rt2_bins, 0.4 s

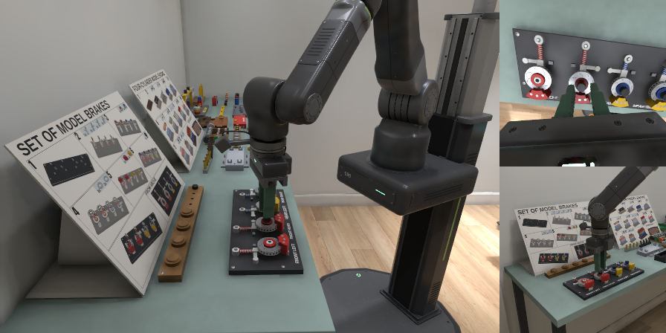R 537 92 67, 0 0 -100, -22 -98 0, 24. Base. Camera 825 612 405, -40 -83 -38, -90 43 0

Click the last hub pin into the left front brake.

0 148 66 141 128 128 126 200 128 128 128
